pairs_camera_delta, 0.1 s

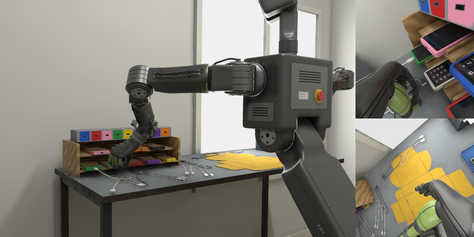R 461 -47 1801, -72 44 -53, -5 74 67, 96, tips 15 -12 123, 21 106 124, 4 106 125, -13 107 122, -28 104 102. L -243 209 1407, -13 95 29, 86 -3 50, 0, tips 19 -35 107, 19 -53 109, 7 -45 63, -10 -43 56, -22 -42 50. Base. Camera 303, 1 -100 -5

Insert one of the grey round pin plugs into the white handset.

R: position x=+0 y=+0 z=+0 | L: position x=-2 y=+0 z=+1 rotation rx=-2.6 ry=-0.9 rz=-1.5 thumb thumb_x=+2 thumb_y=-10 thumb_z=-5 index index_x=+2 index_y=+9 index_z=-6 middle middle_x=+0 middle_y=+0 middle_z=+0 ring ring_x=+0 ring_y=+0 ring_z=+0 little little_x=+0 little_y=+0 little_z=+0 | base forward=+0 left=+0 turn_left=+0.0
